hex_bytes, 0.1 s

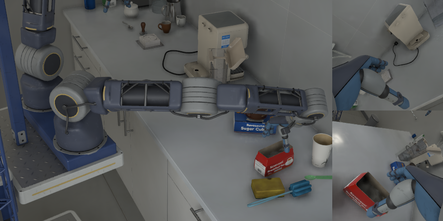R 340 967 1322, 0 100 0, -53 0 85, 81, tips 12 -8 104, 18 87 105, 3 87 105, -10 87 102. L -185 767 1911, 0 100 0, -84 0 -55, 81, tips 13 10 103, 18 -89 104, 3 -89 105, -11 -90 102. Camera 1067, 0 54 84, 100 0 0

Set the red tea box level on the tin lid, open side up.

7FD804842800800800000800800800800800800800800800800800800800800800800800800000800800800800800800800800800800800800
